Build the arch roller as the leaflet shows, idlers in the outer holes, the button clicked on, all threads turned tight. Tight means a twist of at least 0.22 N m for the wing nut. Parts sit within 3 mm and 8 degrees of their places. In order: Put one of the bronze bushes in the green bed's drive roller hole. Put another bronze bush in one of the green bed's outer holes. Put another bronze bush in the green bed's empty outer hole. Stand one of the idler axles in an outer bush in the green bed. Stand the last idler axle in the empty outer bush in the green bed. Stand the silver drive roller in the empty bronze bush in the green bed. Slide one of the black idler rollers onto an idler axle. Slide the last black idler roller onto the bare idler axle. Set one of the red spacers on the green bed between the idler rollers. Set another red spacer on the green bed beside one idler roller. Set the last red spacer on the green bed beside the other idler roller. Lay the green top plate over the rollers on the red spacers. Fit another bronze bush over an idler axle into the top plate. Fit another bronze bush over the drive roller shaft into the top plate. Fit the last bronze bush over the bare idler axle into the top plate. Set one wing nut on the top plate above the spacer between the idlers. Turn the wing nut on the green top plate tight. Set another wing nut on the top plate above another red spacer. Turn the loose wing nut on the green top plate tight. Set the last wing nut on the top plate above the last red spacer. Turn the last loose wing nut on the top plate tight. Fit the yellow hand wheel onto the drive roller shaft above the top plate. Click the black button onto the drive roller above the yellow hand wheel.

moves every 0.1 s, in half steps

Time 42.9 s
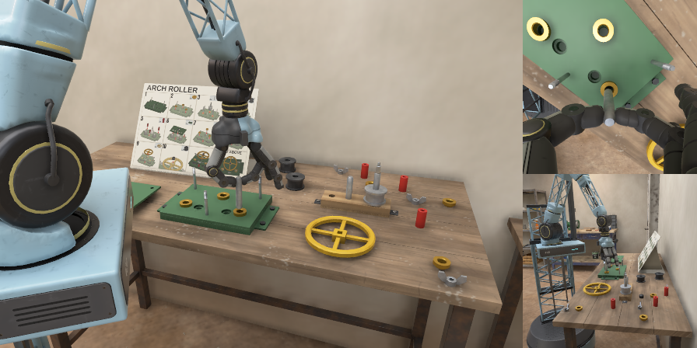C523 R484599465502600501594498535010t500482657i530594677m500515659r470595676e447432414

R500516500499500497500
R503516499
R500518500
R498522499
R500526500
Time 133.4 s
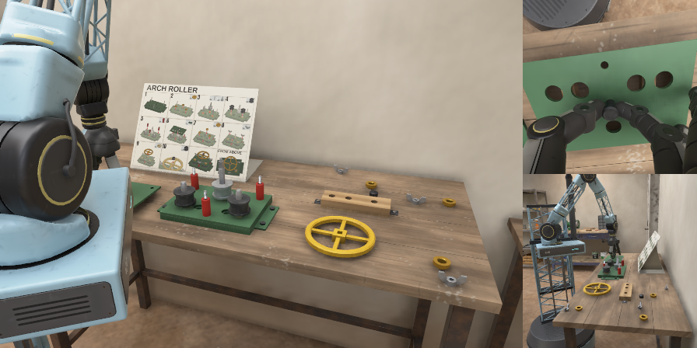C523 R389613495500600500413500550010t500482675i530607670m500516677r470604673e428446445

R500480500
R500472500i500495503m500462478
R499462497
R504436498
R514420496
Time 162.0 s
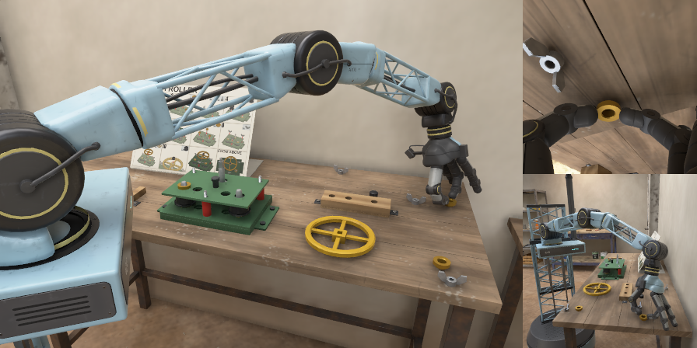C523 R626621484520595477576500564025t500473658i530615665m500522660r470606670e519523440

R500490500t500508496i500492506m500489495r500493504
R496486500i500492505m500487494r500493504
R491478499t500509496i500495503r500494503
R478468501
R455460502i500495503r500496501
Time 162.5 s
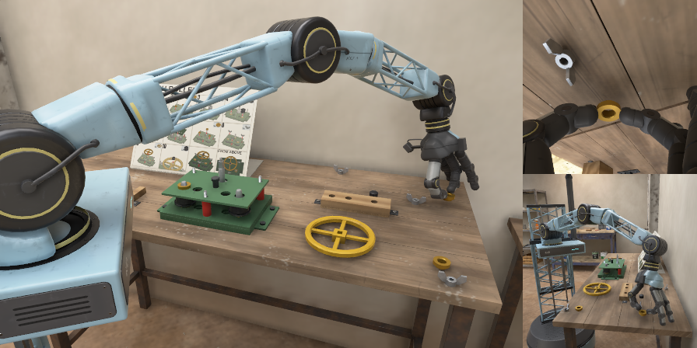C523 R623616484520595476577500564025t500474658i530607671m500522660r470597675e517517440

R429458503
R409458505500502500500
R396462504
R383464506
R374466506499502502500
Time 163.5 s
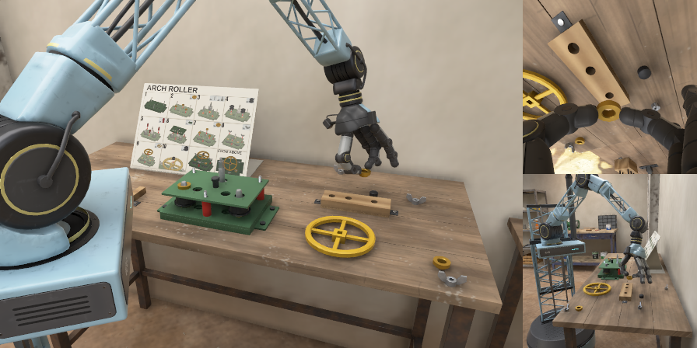C523 R563599486520595476578499562025t500474658i530602674m500522660r470595676e480465442

R370470505499504502500
R370470505
R371470506499504502500
R371470506
R371470506
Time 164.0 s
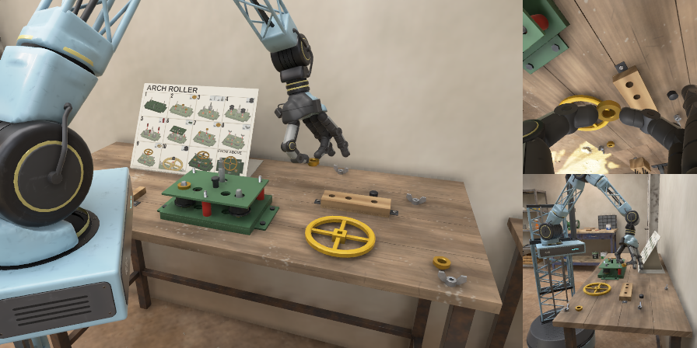C523 R528591487520595476580498560025t500474658i530602674m500522660r470595676e459449438

R371470506499502502500
R371470506499504502500
R371470506
R371472506
R376474507499502502500
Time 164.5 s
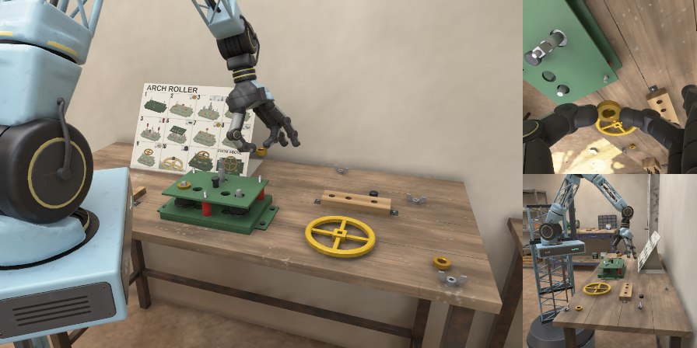C523 R494583488519595476581498559025t500474658i530602674m500522660r470595676e441439431

R386478505
R403484504
R422492503499502502500
R442500504e476496498
R463506504e484500504
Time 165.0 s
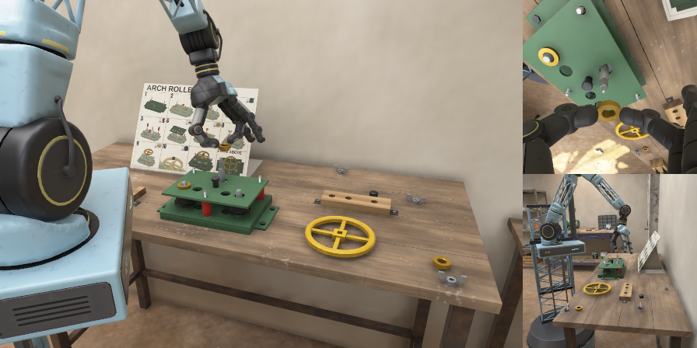C523 R473581489519595475582499558025t500474658i530602674m500522660r470595676e431435427

R483510502e494502506
R496510500e500504507
R500506500501500503500
hold
hold
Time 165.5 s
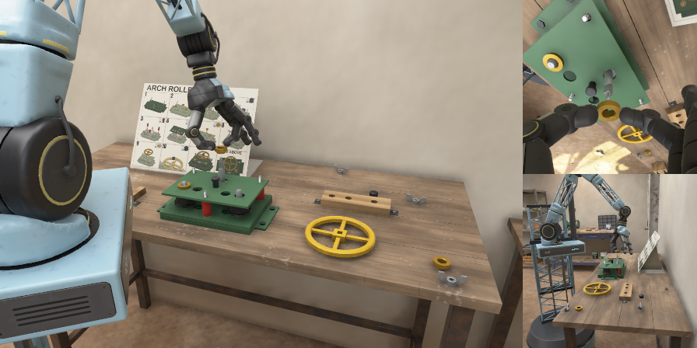C523 R471583489518595475582500558025t500474658i530602674m500522660r470595676e431436428

hold
R500508500503500499500
R497518501505500496500
R497520501
R499516502
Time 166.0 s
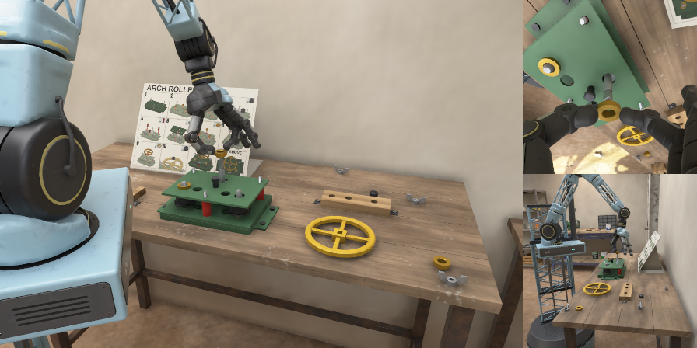C523 R471586489520595477582497558025t500474658i530602674m500522660r470595676e430436429

R500514500
R501514498
R498516499
R500518500
R500520500
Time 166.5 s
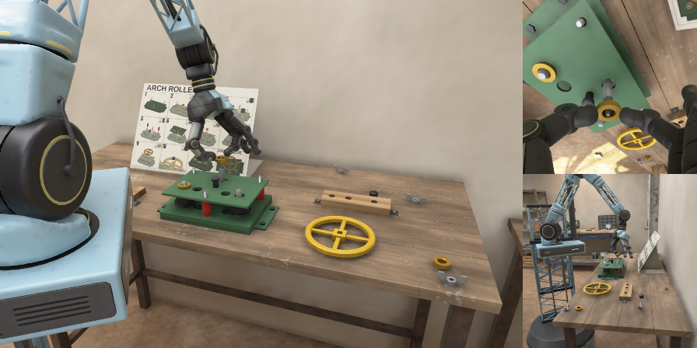C523 R471590489520595477582497557025t500474658i530602674m500522660r470595676e431438432

R501520498
R501518498
R500516500
R500524500
R500536500
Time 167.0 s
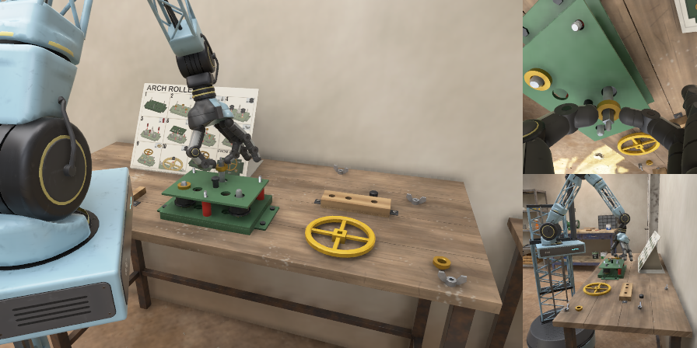C523 R471596489520595477582497557025t500474658i530602674m500522660r470595676e431440436

R500538500
R500532500
R500522500
R500516500
R500512500
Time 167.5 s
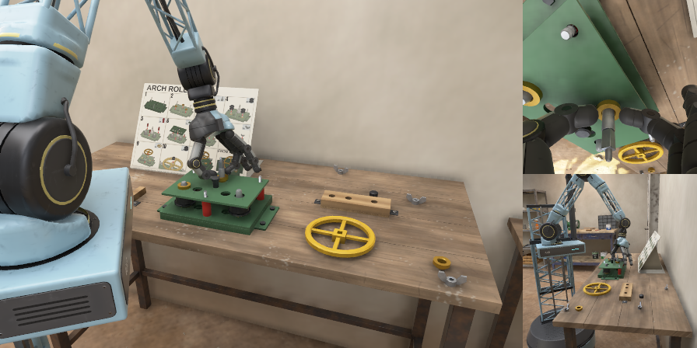C523 R471603489520595477582497557025t500474658i530602674m500522660r470595676e432444441

R500510500
hold
R500502500
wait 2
Rt500504498m500494497
Rt500501500m500499500
Rt500499500m500501500
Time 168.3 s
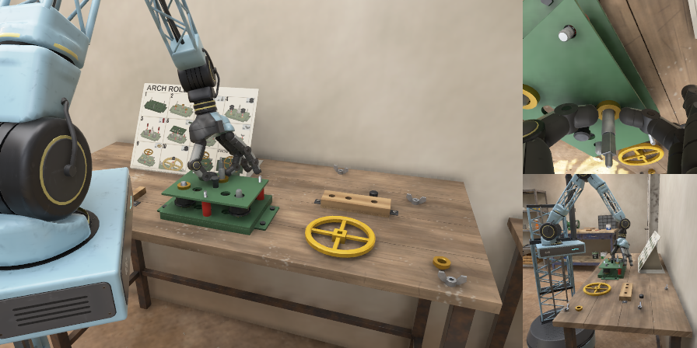C523 R471604489520595477582497557025t500474658i530602674m500522660r470595676e432444442

hold
Rt500498500m500502500
Rt500498500i500501499m500503500r500502499
Rt500494500i500503498m500506500r500504498
Rt500496500i500513492r500516492
Rt500498500i500515490r500520489
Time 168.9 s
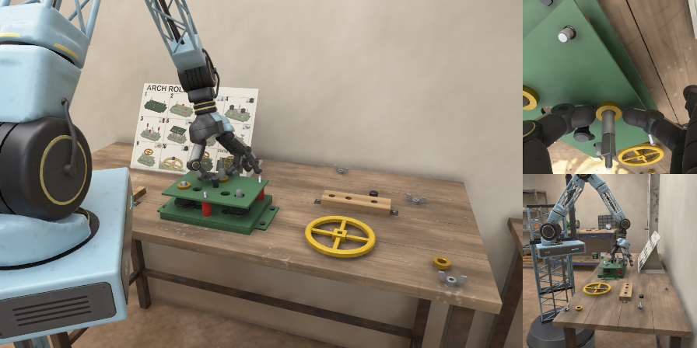C523 R471605489520595477582497557034t500469658i530606671m500527660r470600673e432444442

Ri500513491r500516490
R501490498r500514490
R501472498i500505496r500510492
R513456489i500505496r500508494
R536452470502502501500i500505495
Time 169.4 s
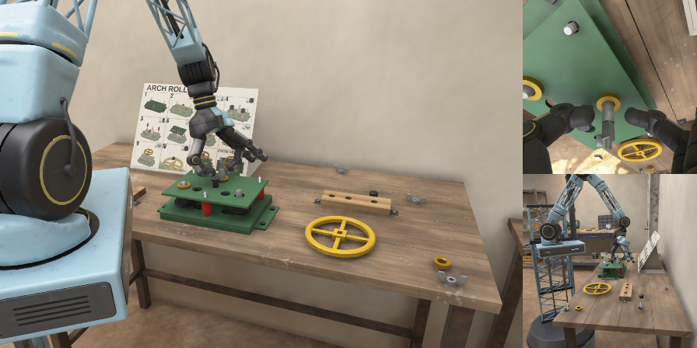C523 R472599489520595477582497558036t500469658i530619662m500528661r470622659e432442438

R562460446503506502500i500505495r500502498
R583472425504508505500i500505496
R595484416504508505500
R601494410504510505500r500504496
R602500411505512503500i500502498r500505496
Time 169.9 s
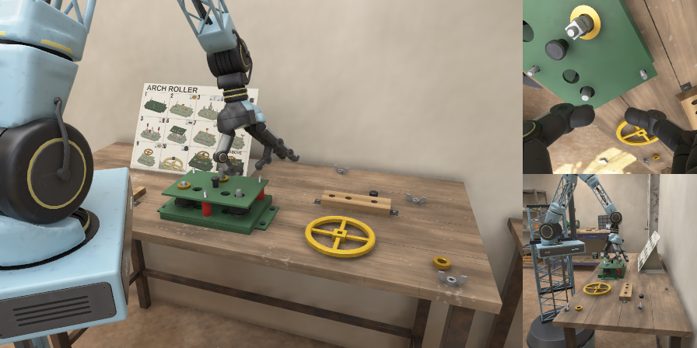C523 R493593470515597480586498552036t500469658i530624657m500528661r470621661e442435424

R605502411507512504500
R606504413507512504500
R606508416507512504500r500501499
R608510422507514504500
R608510426507514504500
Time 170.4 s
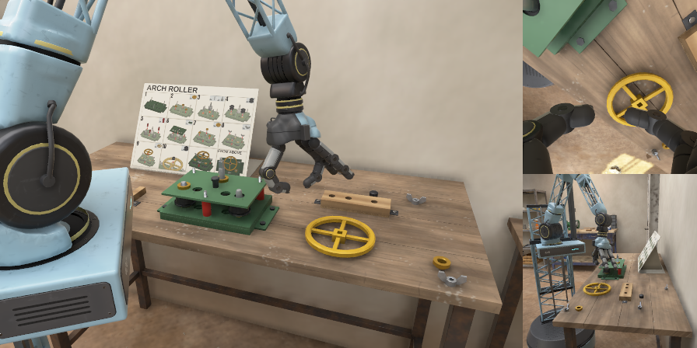C523 R521595448508599485591498541036t500469658i530625657m500528661r470625657e457436415

R610512430507514504500
R614514435510514503500
R619516438510514503500
R620518440508512502500
R620520445508512502500
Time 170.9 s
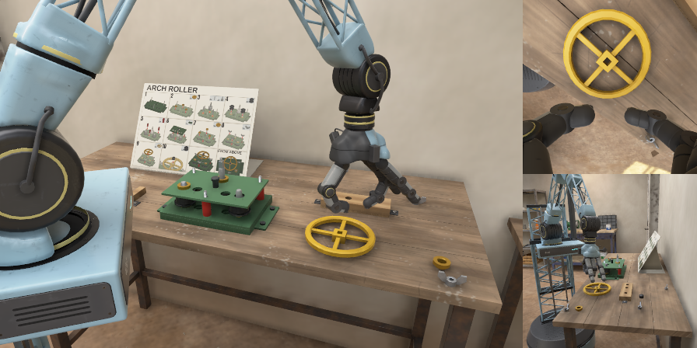C523 R552599431503600492595500530036t500469658i530625657m500528661r470625657e479443408

R621522450509512501500
R623526451509512501500
R618530455507512500500
R605536462506510501500
R585538469504506500500
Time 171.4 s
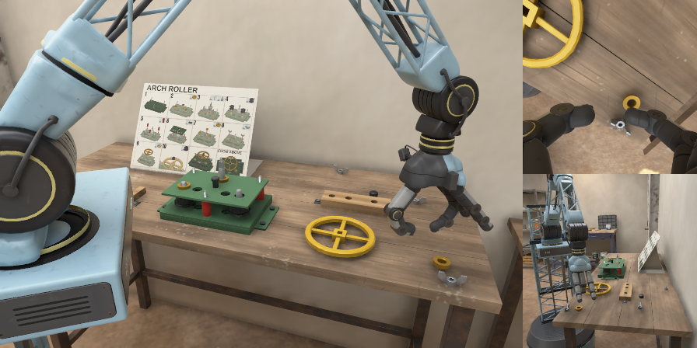C523 R583606419500600498598501520036t500469658i530625657m500528661r470625657e501457401

R561540478504504498500
R537538489
R517532494501502498500
R504524498
R500512500
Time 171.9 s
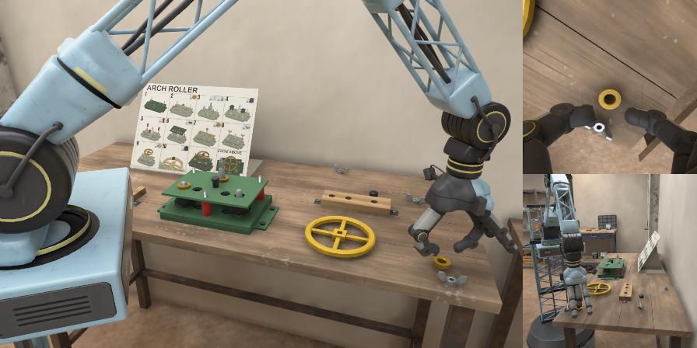C523 R592615415500600500599500517036t500469658i530625657m500529661r470625657e510466399

hold
hold
hold
R500510504
R502522508
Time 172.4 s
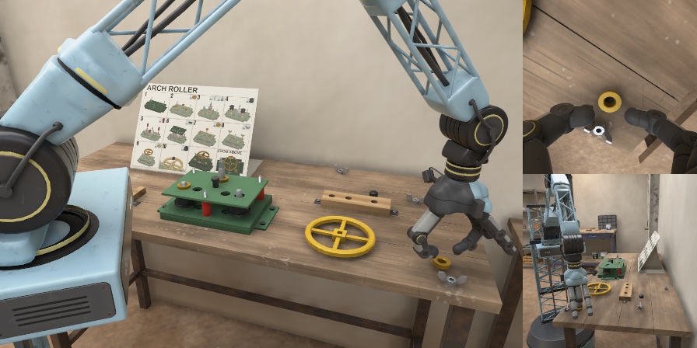C523 R592617416500600500599500517036t500469658i530625657m500529661r470625657e511466399

R500528507
R501522503
R500514500
R500510500
hold
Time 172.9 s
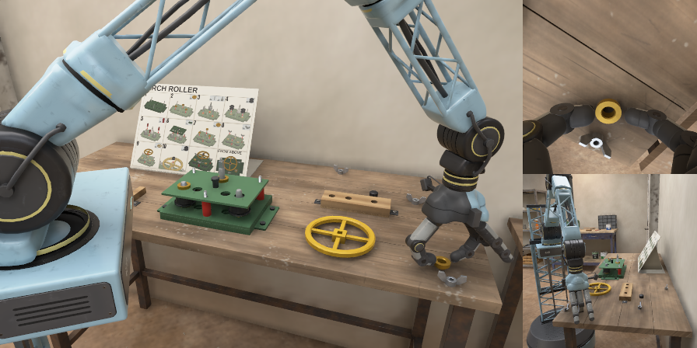C523 R592622417500600500599500517036t500469658i530625657m500529661r470625657e513470400

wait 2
Rt500504500m500496500
Rt500505500m500494500
Rt500505500
Rm500494500
Rt500498500m500494500
Rt500499499i500499501m500497498r500499501
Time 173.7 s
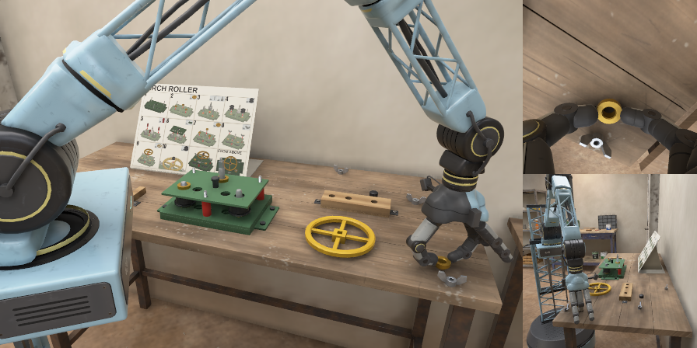C523 R592622417500600500599500517026t500473658i530625657m500523661r470625657e513470400

Rt500501498i500495504m500495497r500496504
Rt500503498i500493506m500497497r500494505
Rt500505499i500493506m500496499
Ri500493506r500497503
hold
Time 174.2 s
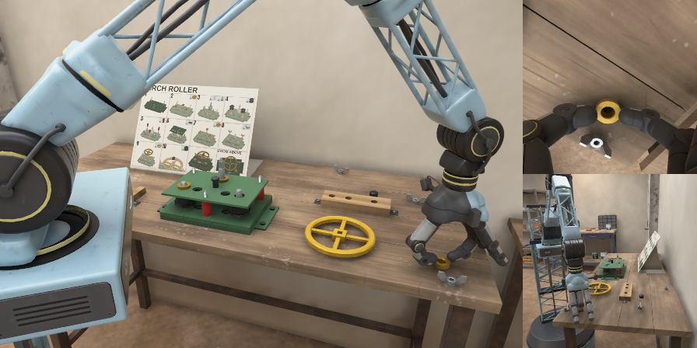C523 R592622417500600500599500517025t500473658i530617663m500521660r470616664e513469400

Ri500497502r500502499
hold
R500500500
R500496500t500504498i500498501m500495498r500499501
R500492500
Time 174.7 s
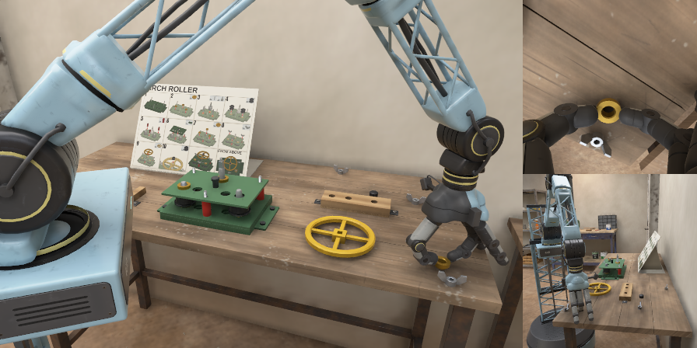C523 R592621417500600500599500517025t500473658i530613666m500522660r470617664e513469400

R500490500t500504498i500497502m500494498
R496488502t500505498i500496502m500493497r500499500
R487482506i500495503m500492497r500498501
R470476512t500506497i500495503m500491496r500498502
R449474521i500495503m500490496r500493505
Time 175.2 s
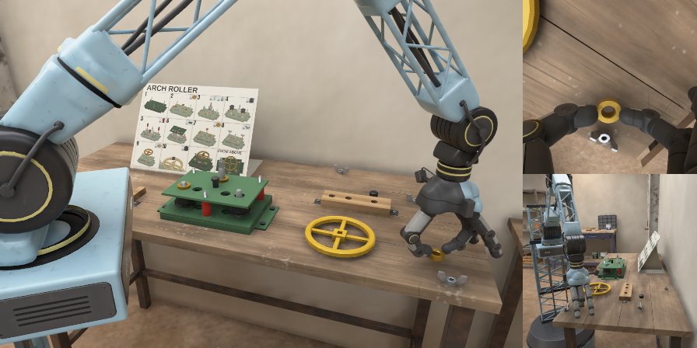C523 R588617419500600500599500517025t500474658i530607670m500521660r470615665e509466400

R427474534t500507497i500495503m500489495r500492505
R408470544i500494503m500488495r500494504
R393468549t500508496i500494503r500495503
R385468551i500494503m500487494r500493504
R381470554i500495503
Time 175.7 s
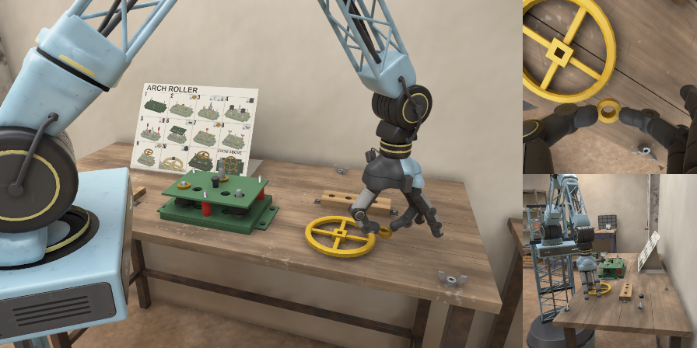C523 R561609431501600500599499517025t500473658i530599674m500521661r470604672e493452406

R381470554
R381470554501498503500i500497502r500495502
R381470554
R381472554i500498501r500496502
R381472554r500496502
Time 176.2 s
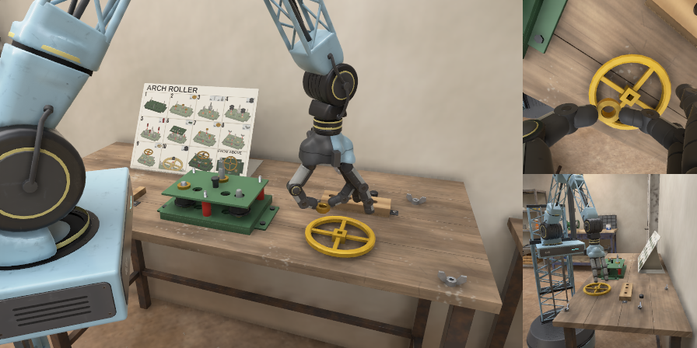C523 R530601445501600500598499518025t500473658i530595676m500521661r470597675e472440409

R381474554
R381474554
R381474554
R385476551
R397482546
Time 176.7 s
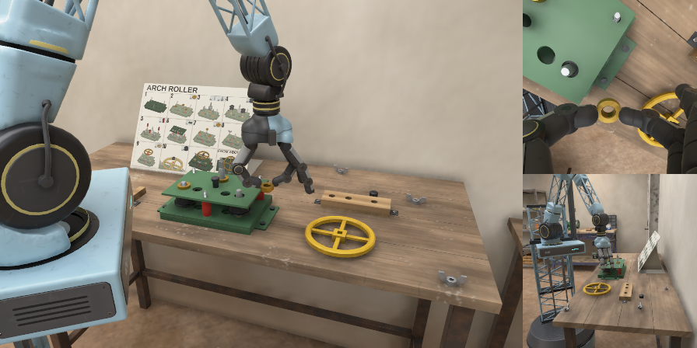C523 R501595457501600500598499518025t500473658i530595676m500521661r470595676e452432410

R412488539
R431494532
R449498524
R470504515
R487510506
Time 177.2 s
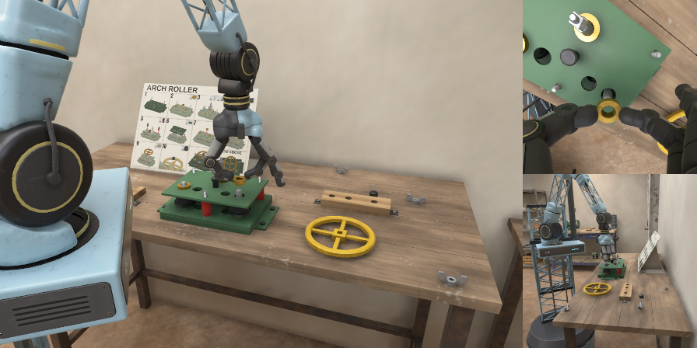C523 R484594465500600500598500518025t500473658i530595676m500521661r470595676e444430411

R497510501
hold
hold
hold
R500508500502500497500
R499516502502500492500
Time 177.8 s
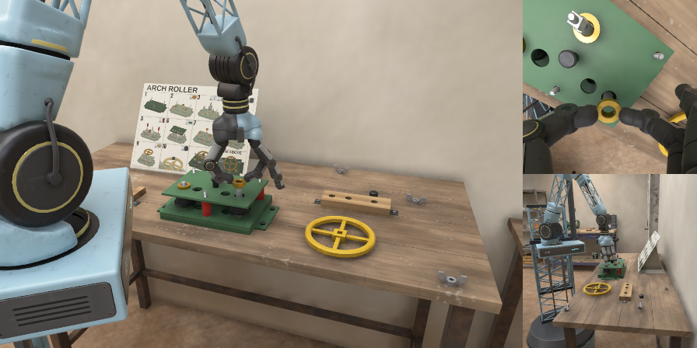C523 R484597465501600501598499518025t500473658i530595676m500521661r470595676e445431413

R499518502
R499516502502500497500
R503518499
R500520500
R500520500
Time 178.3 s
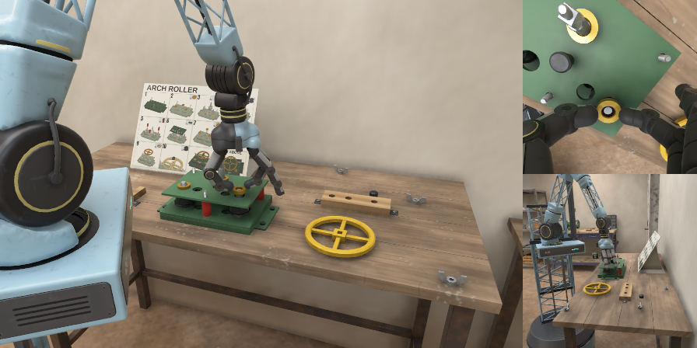C523 R484602466504600501598496518025t500473658i530595676m500521661r470595676e446433417

R500516500
R501512498
R500510500
hold
hold
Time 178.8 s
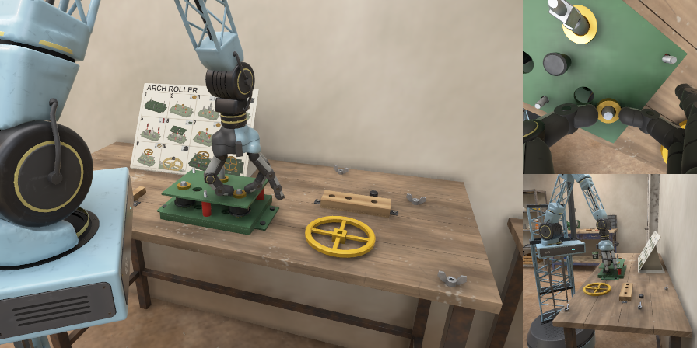C523 R484604466504600502598496518025t500473658i530595676m500521661r470595676e447434419

hold
Rt500504498m500493497
Rt500500501m500499500
Rt500499500m500501500
hold
Rt500498500m500502500
Rt500498500m500502500
Rt500494500i500502499m500506500r500502499
Rt500496500i500515492m500506500r500516492
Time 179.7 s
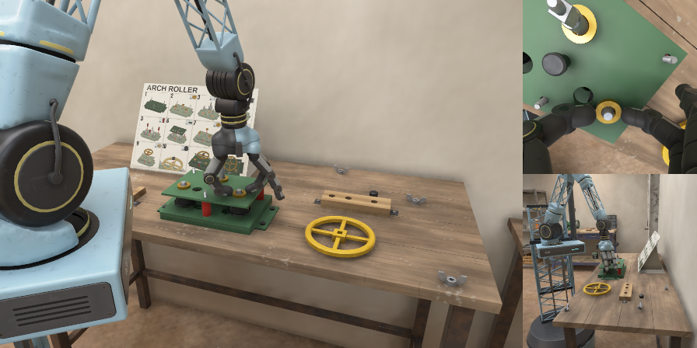C523 R484604466504600502598496518032t500470658i530596676m500525661r470596676e447434419

Rt500498500i500517491r500520488
Ri500516490r500521486
Rt500501500i500515489m500500499r500515489
Ri500512490r500511491
R501492498i500510492r500506495
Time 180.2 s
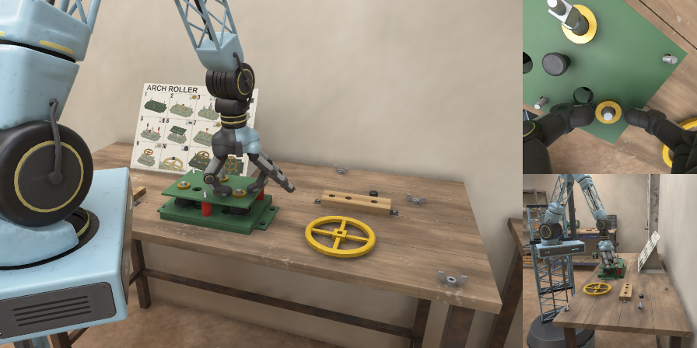C523 R484604466504600502598496518035t500469658i530620661m500528660r470622660e447434419

R501474498i500506495r500502498
R513464489500504500500r500505496
R538466474500512500500e492488474
R568480459500524500500e508496482
R590492448499534502500r500501499
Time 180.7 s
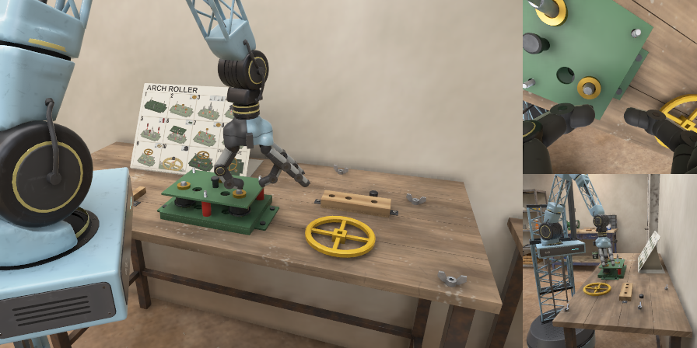C523 R494597459504600501600496505035t500469658i530624657m500528660r470625657e446431413

R602500439499544502500
R608506433500550500500
R608510433500556500500
R608512433500560500500
R608512433500562500500
